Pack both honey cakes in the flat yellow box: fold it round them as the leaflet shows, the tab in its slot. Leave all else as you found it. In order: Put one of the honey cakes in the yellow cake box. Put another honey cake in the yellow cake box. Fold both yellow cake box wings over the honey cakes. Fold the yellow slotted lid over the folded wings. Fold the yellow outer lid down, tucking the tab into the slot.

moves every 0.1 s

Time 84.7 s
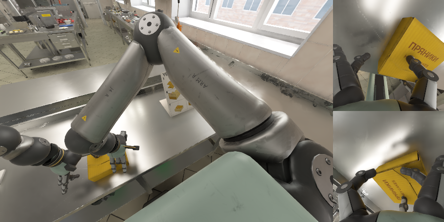C548 R447633311493593536498536407051t500464631i523601630m500533633r477603629e495520321 L410635290509599513559484579084t500551644i523399631m500450647r477397629e364534226

R502499500 L501502499t500499501
R503496498 L501497499
R505491496 L500491498
R507487495 L498484498
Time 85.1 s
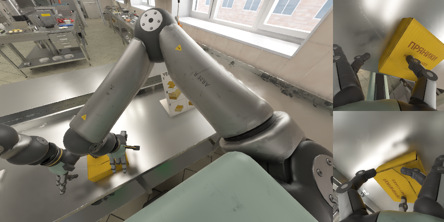C548 R448631310493593536498535407052t500464631i523601630m500534633r477603629e496518320 L410632290509599512559485579083t500551645i523399631m500450647r477397629e365533225

R509486496499499500500 L496481495t500501500
R512484498496497500500 L491480491
R517482502493495500500 L486479487
R520481505492494500500 L482479484i500498498
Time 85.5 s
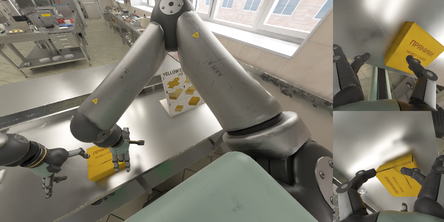C548 R454624310492595528503529404052t500464631i523601630m500534633r477603629e505514325 L404624285509599512560485579084t500551645i523399631m500450647r477397629e364531218

R521483506491493499500 L481481482
R518485505491493499500 L483484483
R515488504493495499500 L486487486
R509494502496497500500 L492493492
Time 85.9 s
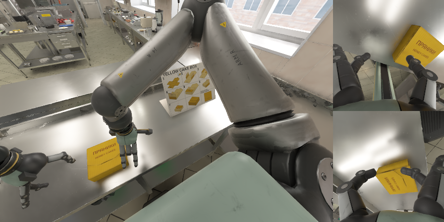C548 R460618312491598517512518402052t500464631i523601630m500534633r477603629e521511332 L396617279509599512560485579084t500551645i523399631m500450647r477397629e363532205

hold
hold
hold
hold
hold
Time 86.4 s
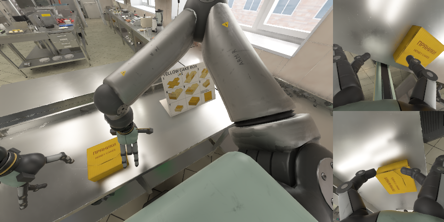C548 R460618312490598516513517402052t500464631i523601630m500534633r477603629e523511333 L396617279509599512560486579084t500551645i523399631m500450647r477397629e363532204

R502499500 L502498499
R503499500
hold
hold
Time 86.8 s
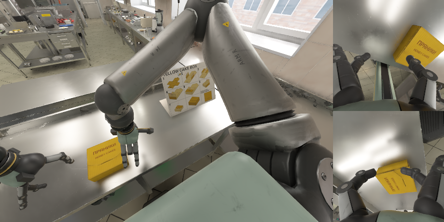C548 R461618312490598516513517402052t500464631i523601630m500534633r477603629e523511333 L396617279509599512560486579084t500551645i523399631m500450647r477397629e363532204

hold
hold
hold
hold
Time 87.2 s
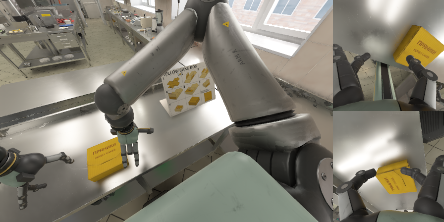C548 R461618312490598516513517402052t500464631i523601630m500534633r477603629e523511333 L396617279509599512560486579084t500551645i523399631m500450647r477397629e363532204

hold
hold
hold
hold
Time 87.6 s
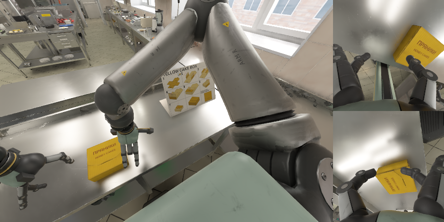C548 R461618312490598516513517402052t500464631i523601630m500534633r477603629e523511333 L396617279509599512560486579084t500551645i523399631m500450647r477397629e363532204

done
